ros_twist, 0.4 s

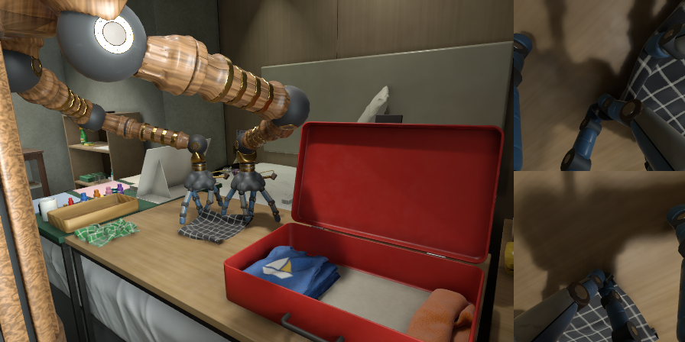R 719 37 41, -1 0 -100, -96 -27 1, 0, tips 0 -4 181, 116 0 177, -3 11 183, -116 0 177. L 659 245 32, 0 0 -100, 10 -99 0, 0, tips 0 11 182, 116 0 177, -1 -7 182, -115 0 177. Base. Camera -184 -768 502, 75 63 -23, 64 -77 -4

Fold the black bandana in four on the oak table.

right_twist: {linear: {x: 0.003, y: 0.000, z: 0.005}, angular: {x: 0.00, y: 0.00, z: 0.00}}
right_gripper: {position: 0.000}
right_thumb: {thumb_x: 0.000, thumb_y: 0.000, thumb_z: 0.000}
right_index: {index_x: 0.000, index_y: 0.000, index_z: 0.000}
right_middle: {middle_x: 0.000, middle_y: 0.000, middle_z: 0.000}
right_ring: {ring_x: 0.000, ring_y: 0.000, ring_z: 0.000}
left_twist: {linear: {x: 0.004, y: 0.000, z: 0.002}, angular: {x: 0.00, y: 0.00, z: 0.00}}
left_gripper: {position: 0.000}
left_thumb: {thumb_x: 0.000, thumb_y: 0.000, thumb_z: 0.000}
left_index: {index_x: 0.000, index_y: 0.000, index_z: 0.000}
left_middle: {middle_x: 0.000, middle_y: 0.000, middle_z: 0.000}
left_ring: {ring_x: 0.000, ring_y: 0.000, ring_z: 0.000}
cmd_vel: {linear: {x: 0.000, y: 0.000}, angular: {z: 0.000}}
